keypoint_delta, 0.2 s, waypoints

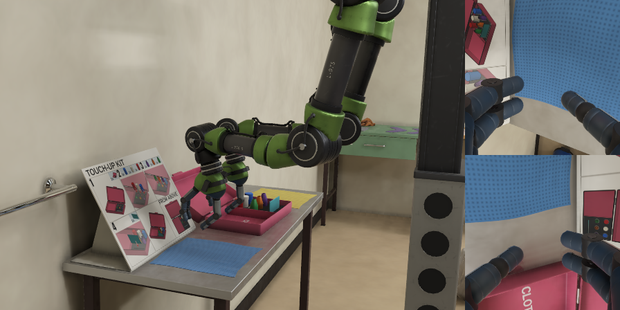R -27 451 1697, -35 93 13, -87 -37 33, 36, tips 0 -27 145, 12 26 147, -12 26 146. L -93 451 1525, -35 93 13, 87 37 -33, 36, tips 0 27 146, 12 -26 147, -12 -26 147. Base. Camera 1418, 0 17 99, 100 -2 0

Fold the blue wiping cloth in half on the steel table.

R499499493503501501496498503t500500500i500500499m500500500 L499500493500501502500501502t500499500i500500500m500500500 B489537498
